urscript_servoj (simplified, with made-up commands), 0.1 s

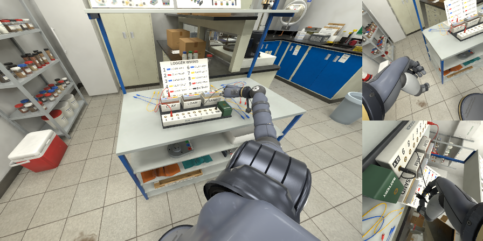R joints -7 53 58 67 85 -63 -125, 405 -804 147, 60 -65 -47, 74 67 1, 0, tips 18 35 106, 19 54 108, 7 45 62, -10 43 56, -22 41 51. L joints 80 60 -53 107 99 -77 23, 501 200 302, -17 -30 -94, -87 50 0, 26, tips 15 -26 124, 21 -67 125, 4 -67 125, -12 -68 122, -28 -70 109. Torso joints 712. Base. Head -46 42. Camera 108 -61 570, 52 -53 -67, -72 -70 0
right: servoj([-0.1193, 0.9260, 1.0144, 1.1642, 1.4903, -1.1012, -2.1809])
right: rq_move(254)
right: set_thumb([0.018, 0.035, 0.106])
right: set_index([0.019, 0.054, 0.108])
right: set_middle([0.007, 0.045, 0.062])
right: set_ring([-0.010, 0.043, 0.056])
right: set_little([-0.022, 0.041, 0.051])
left: servoj([1.3890, 1.0550, -0.9214, 1.8694, 1.7298, -1.3496, 0.4097])
left: rq_move(187)
left: set_thumb([0.015, -0.026, 0.124])
left: set_index([0.021, -0.067, 0.125])
left: set_middle([0.004, -0.067, 0.125])
left: set_ring([-0.012, -0.068, 0.122])
left: set_little([-0.028, -0.070, 0.109])
set_torso([0.712])
set_base([0.000, 0.000, 0.0000])
set_head([-0.8020, 0.7343])

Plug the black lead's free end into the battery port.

right: servoj([-0.1093, 0.9331, 1.0141, 1.1265, 1.5006, -1.1062, -2.2226])
right: rq_move(255)
right: set_thumb([0.021, 0.052, 0.096])
right: set_index([0.023, 0.036, 0.095])
right: set_ring([-0.010, 0.042, 0.056])
right: set_little([-0.021, 0.041, 0.051])
left: set_thumb([0.015, -0.027, 0.124])
left: set_index([0.021, -0.067, 0.126])
set_base([0.000, 0.000, -0.0001])
